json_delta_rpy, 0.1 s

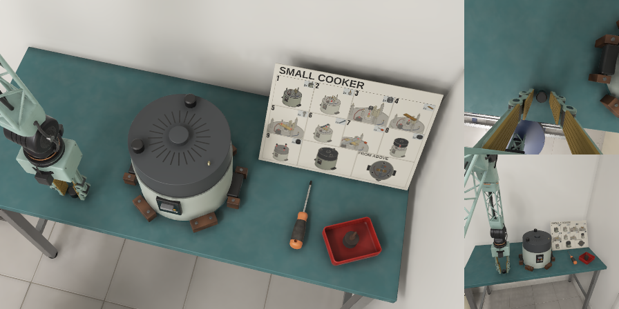R 610 -128 770, 0 0 -100, 1 -100 0, 46. Base. Camera 168 -679 2141, 43 10 -90, 24 -97 0

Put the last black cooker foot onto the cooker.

{}
